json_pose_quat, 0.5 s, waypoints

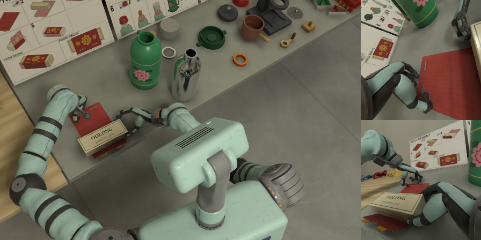R 555 55 26, -16 85 -50, 98 19 1, 54, tips 14 6 105, 18 72 105, 4 73 105. L 665 172 4, -14 11 -98, -80 57 18, 27, tips 13 -13 90, 13 -68 92, 6 -37 62. Base. Camera -34 240 1150, 42 -30 -86, -41 -91 11
{"right": {"position": [0.555, 0.055, 0.026], "rotation": [0.385, -0.550, -0.668, -0.321], "gripper": 0.054, "thumb": [0.014, 0.006, 0.105], "index": [0.018, 0.072, 0.105], "middle": [0.004, 0.073, 0.105]}, "left": {"position": [0.665, 0.172, 0.004], "rotation": [0.038, 0.458, -0.885, -0.079], "gripper": 0.027, "thumb": [0.013, -0.013, 0.090], "index": [0.013, -0.068, 0.092], "middle": [0.006, -0.037, 0.062]}, "base": [0.000, 0.000, 0.000]}

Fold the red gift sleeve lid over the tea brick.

{"right": {"position": [0.555, 0.055, 0.023], "rotation": [0.385, -0.550, -0.669, -0.320], "gripper": 0.039, "thumb": [0.010, 0.028, 0.102], "index": [0.017, 0.057, 0.104], "middle": [0.004, 0.065, 0.104]}, "left": {"position": [0.658, 0.170, 0.035], "rotation": [0.039, 0.457, -0.885, -0.080], "gripper": 0.026, "index": [0.014, -0.064, 0.091]}}
